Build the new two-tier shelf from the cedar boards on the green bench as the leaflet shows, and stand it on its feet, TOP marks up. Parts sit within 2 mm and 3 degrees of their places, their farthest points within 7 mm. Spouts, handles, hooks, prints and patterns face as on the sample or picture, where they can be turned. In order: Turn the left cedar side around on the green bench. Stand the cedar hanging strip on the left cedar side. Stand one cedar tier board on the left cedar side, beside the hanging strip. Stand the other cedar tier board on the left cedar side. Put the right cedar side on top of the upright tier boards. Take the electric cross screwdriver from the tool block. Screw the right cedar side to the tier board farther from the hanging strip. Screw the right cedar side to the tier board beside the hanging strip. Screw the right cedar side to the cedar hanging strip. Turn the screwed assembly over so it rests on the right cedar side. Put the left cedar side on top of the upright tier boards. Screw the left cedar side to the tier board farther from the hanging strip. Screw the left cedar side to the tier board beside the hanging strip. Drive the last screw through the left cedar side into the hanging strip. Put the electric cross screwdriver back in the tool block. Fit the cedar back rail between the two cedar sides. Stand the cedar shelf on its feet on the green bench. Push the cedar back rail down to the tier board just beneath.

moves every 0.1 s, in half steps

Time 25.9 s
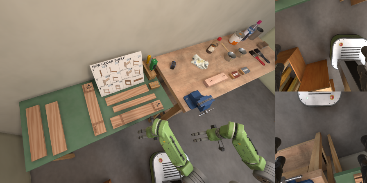C564 R633708275500600500401500489126t518426647i518574647m482574647r482426647e687673227 L543718279500600500599500511126t518574647i518426647m482426647r482574647e587676219

R501500498 L501498498
B501503499
B504511497
B509522495
B513532493
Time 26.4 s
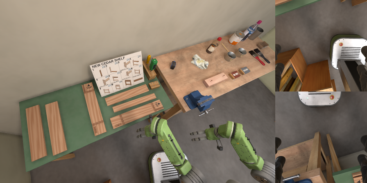C564 R631708276499600500401499489126t518426647i518574647m482574647r482426647e682673228 L541717280499600500599501511126t518574647i518426647m482426647r482574647e583676221

B516541491
B519548489
B522554487
B523556486
B523557486
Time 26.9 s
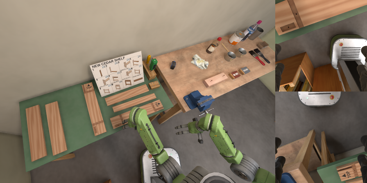C564 R603708286500600500400500494126t518426647i518574647m482574647r482426647e657673234 L513718294500600500600500506126t518574647i518426647m482426647r482574647e557676231

B522555487
B521551488
B518546489
R505498496 B515538491
B512529493
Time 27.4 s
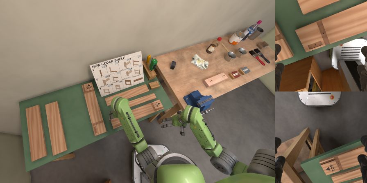C564 R582708294501600500400501498126t518426647i518574647m482574647r482426647e631673241 L492718307500600500600500502126t518574647i518426647m482426647r482574647e532676243

B508519496
B503509498
B499507498
B497514495
B495527492
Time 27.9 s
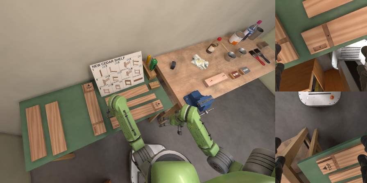C564 R578708295500600500400500499126t518426647i518574647m482574647r482426647e624673241 L488717309499600500600501501126t518574647i518426647m482426647r482574647e525676245

B494538489
B493547486
B492552485
B491554484
B491553484
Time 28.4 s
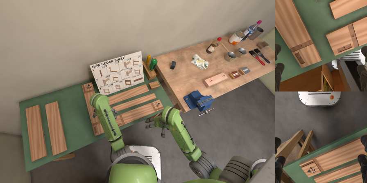C564 R552708291501600500400501505126t518426647i518574647m482574647r482426647e600673236 L464718310500600500600499495126t518574647i518426647m482426647r482574647e501676244

B492550484
B493543487
B494535489
B496525492
B498514496
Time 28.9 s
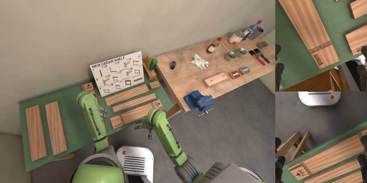C564 R536708289501600500400501509126t518426647i518574647m482574647r482426647e580673231 L448718311501600500600499491126t518574647i518426647m482426647r482574647e481676244

hold
hold
hold
hold
hold
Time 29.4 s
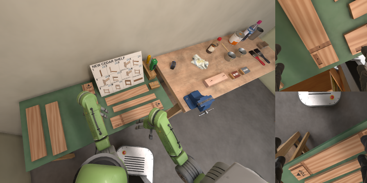C564 R538708289500600500400500509126t518426647i518574647m482574647r482426647e579673231 L450717311500600500600500491126t518574647i518426647m482426647r482574647e480676244

hold
hold
hold
hold
hold
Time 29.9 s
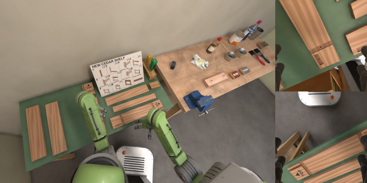C564 R536708289500600500400500509126t518426647i518574647m482574647r482426647e579673231 L449718311500600500600500491126t518574647i518426647m482426647r482574647e480676244

R504504497 L504502497
R501516498e500518500 L501516498e500518500
R498532499e500532500 L499532497e500534500
R499540497e500540500 L499540497e500540500
R501534498e500536500 L501534498e500536500
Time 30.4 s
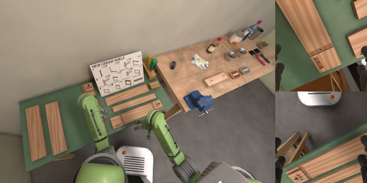C564 R537714289500600500400500509126t518426647i518574647m482574647r482426647e579679231 L449724311500600500600500491126t518574647i518426647m482426647r482574647e480682244

R501520498e500524500 L501522498e499524502
L501506498
R502500497
hold
hold
hold
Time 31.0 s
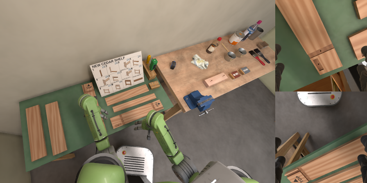C564 R537717289500600500400500509126t518426647i518574647m482574647r482426647e579682231 L449727311500600500600500491126t518574647i518426647m482426647r482574647e480685244

R501500503505496496500t500505500i500495500m500495500r500505500
R502500505509490489500t500511500i500489500m500489500r500511500
R504500509513484482500t500512500i500489500m500489500r500511500
R505500512517480478500t500510499i500490499m500490499r500510499
R505500512518478476500t500503502i500492502m500492502r500508502
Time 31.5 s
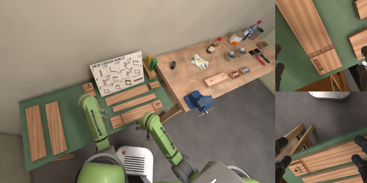C564 R537717292512599509401512499106t518439647i518561647m482561647r482439647e578682231 L449727311500600500600500491126t518574647i518426647m482426647r482574647e480685244

R505502512516476475500t500523502i500462500m500462500r500538500
R505502512516476475500t500497500i500499500m500499500r500501500e493508501
R505502512516476475500t500497498e494510499
R507500513516478475500t500494498i500514498m500514498r500486498e495506497
R507500513515478474500t500498498i500509498m500509498r500491498e497504498
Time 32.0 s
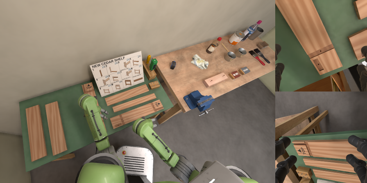C564 R539718296530591528409536481096t518442647i518554648m482554648r482446648e576683231 L449727311500600500600500491126t518574647i518426647m482426647r482574647e480685244

R508502511514478471500t500499499
R508502511512476470500
R507502513511476472500
R507502513511478472500
R509502512511480472500
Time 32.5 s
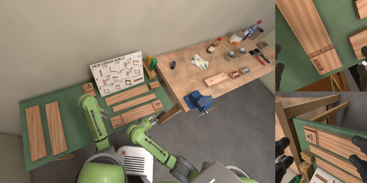C564 R541718301545577546427561469101t518441646i518558646m482558646r482442646e576684230 L449727311500600500600500491126t518574647i518426647m482426647r482574647e480685244

R509500512510478471500
R508500514510478471500
R508502514510480469500
R508500514509480468500
R508500514506480469500
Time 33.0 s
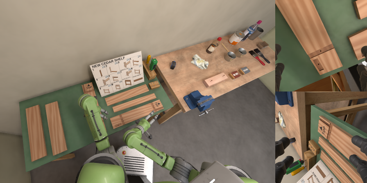C564 R543718305554558561454581463101t518441646i518558646m482558646r482442646e576686229 L449727311500600500600500491126t518574647i518426647m482426647r482574647e480685244

R508500514508480470500
R508500514509482468500
R509500512507482467500
R508498514507482467500
R508498514507482467500
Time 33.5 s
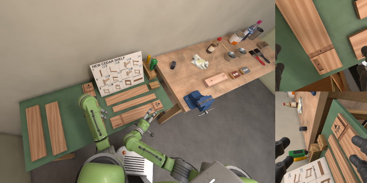C564 R545717310557537574487592463101t518441646i518558646m482558646r482442646e578689228 L449727311500600500600500491126t518574647i518426647m482426647r482574647e480685244

R507498513507482467500
R507498513505484466500
R507498513506484464500
R504496514508484465500
R505498512507484467500
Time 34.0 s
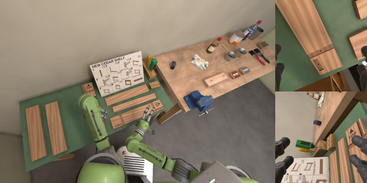C564 R546716315553515584522593469101t518441646i518558646m482558646r482442646e580691227 L449727311500600500600500491126t518574647i518426647m482426647r482574647e480685244

R503496511505486466500
R504498509506486464500
R501496510506486464500e509502496
R500496509506486464500e509500496
R499496506506486464500e509502496
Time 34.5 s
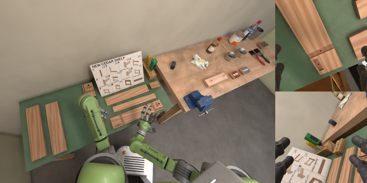C564 R546715318543495590554581479101t518441646i518558646m482558646r482442646e582692225 L449727311500600500600500491126t518574647i518426647m482426647r482574647e480685244

R499498506508488465500
R497496505508488465500
R495496504506488464500
R496496503506488464500
R495496502506488464500
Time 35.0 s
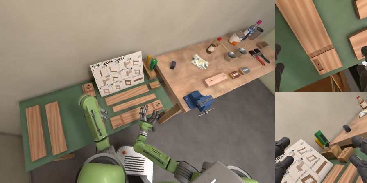C564 R545713320528477593580560490101t518441646i518558646m482558646r482442646e585693224 L449727311500600500600500491126t518574647i518426647m482426647r482574647e480685244

R494498499506488464500
R492498498508488465500
R492498498508488465500
R490498497506490464500
R489498496507490463500
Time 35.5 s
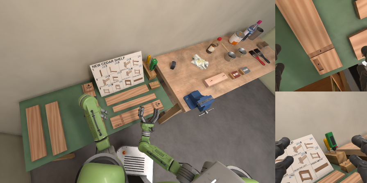C564 R542713320509466594595531502101t518441646i518558646m482558646r482442646e588694221 L449727311500600500600500491126t518574647i518426647m482426647r482574647e480685244

R490498494509490464500
R489498491509490464500
R486498492508490465500
R486500492508490465500
R489500491509492464500
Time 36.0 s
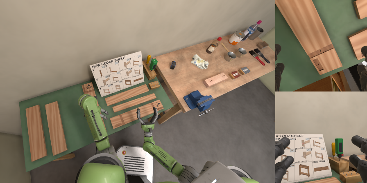C564 R538712319488460591599497512101t518441646i518558646m482558646r482442646e591694218 L449727311500600500600500491126t518574647i518426647m482426647r482574647e480685244

R489500491509492464500
R489500491507492463500
R489500491507494463500e502486488 Le500502500
R489500491509494464500
R491500495509496464500
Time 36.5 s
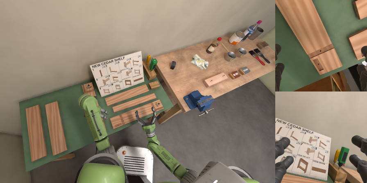C564 R534713317470460587593466516101t518441646i518558646m482558646r482442646e592692214 L449726311500600500600500491126t518574647i518426647m482426647r482574647e480685244

R493500496507496463500
R497500498507498463500
R499500497508500465500
R500498500507500472500e504502481
R500498500505500480500
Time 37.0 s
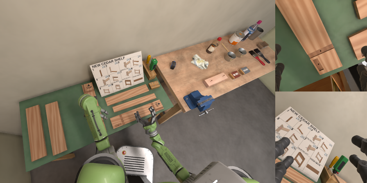C564 R532713316455467583574435514101t518441646i518558646m482558646r482442646e592690209 L449727311500600500600500491126t518574647i518426647m482426647r482574647e480685244

R501498498501500489500e501506489
hold
hold
R500498500
R499500502 L499498502t500497500i500503500m500503500r500497500
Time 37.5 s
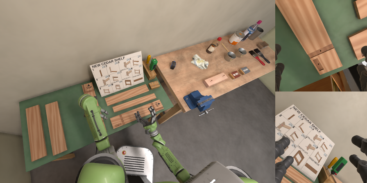C564 R532713316454469583571431514101t518441646i518558646m482558646r482442646e593691208 L449727311500600500600500491126t518574647i518426647m482426647r482574647e480685244

R489508512497500494500e497510505 L487498518t500492500i500509500m500509500r500491500e498498503
R478518527492500486500 L471500534t500488500i500512500m500512500r500488500e481492538
R466526540487500479500 L446504539500496500500t500489500i500511500m500511500r500489500e470496550
R457532552483500472500 L427508528500492500500t500492500i500504500m500504500r500496500
R456534553483500470500 L417514492499486502500t500497500
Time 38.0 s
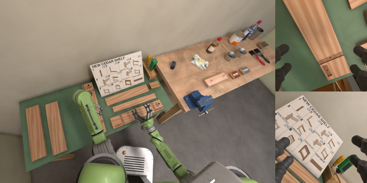C564 R527718323451480585563424519101t518441646i518558646m482558646r482442646e590692213 L441727318500600500600500493106t518561647i518439647m482439647r482561647e474684253

R458530550482500467500 L415516455499482502500t500491502i500523501m500523501r500477501
R464526544482498467500 L416516434499480502500t500505500i500502500m500502500r500498500
R467522539481498469500 L417514432499480502500t500501499i500499499m500499499r500501499
R471520539479498468500 L417514435499480502500
R474518538479498468500 L419514436497480501500
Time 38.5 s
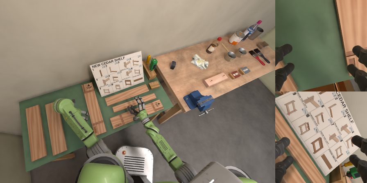C564 R515727338448512585536413534101t518441646i518558646m482558646r482442646e584690223 L416732304501600498599499511100t518559647i518443647m482443647r482557647e468686251

R481514533479498468500 L417512435499480502500
R484512528478496469500 L418512433499480502500
R490510522480496470500 L419510431500482500500
R493508517477494471500 L419508431502482501500
R499506511477494471500 L424508432503480504500
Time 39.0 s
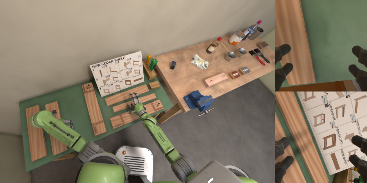C564 R511732345453541578509415551101t518441646i518558646m482558646r482442646e579685232 L393736286502600499596498529101t518558646i518442647m482442647r482558647e458686250

R503504506477494471500 L429508435503482504500
R508504502476496473500 L441506446501486503500
R513502498474496474500 L457502462501490503500
R516502493474494474500 L479500481501494503500
R518502489473494475500
